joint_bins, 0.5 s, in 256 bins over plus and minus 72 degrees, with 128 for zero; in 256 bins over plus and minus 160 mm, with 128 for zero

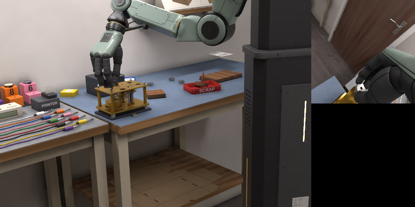R joints -53 18 89 37 -102 -77, 277 462 132, 1 0 -100, -76 65 -1, 14, tips 20 38 149, 31 71 150, 9 72 150, -14 52 68. Torso joints 809. Base. Camera -1269 537 510, 95 -14 -29, -15 -99 -4

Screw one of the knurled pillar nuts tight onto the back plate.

128 128 127 128 129 128 0 128 128 128 128 128 128 128 128 128 128 128 128 128 128 128 128
